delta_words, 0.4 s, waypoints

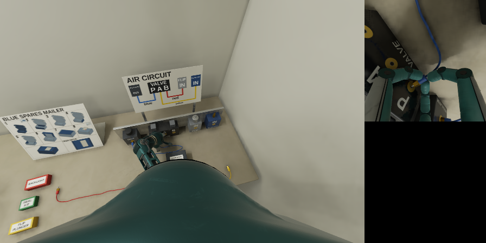R -164 844 379, -8 94 33, -73 17 -66, 11, tips 0 -15 137, 12 7 133, -11 6 137. Base. Camera 1672, 0 85 53, 100 0 0

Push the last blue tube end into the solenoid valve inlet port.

R left 2 up 12 away 7 tipaway 7 tipleft 2 close 11t500507496i500500500m508495494 B500500500
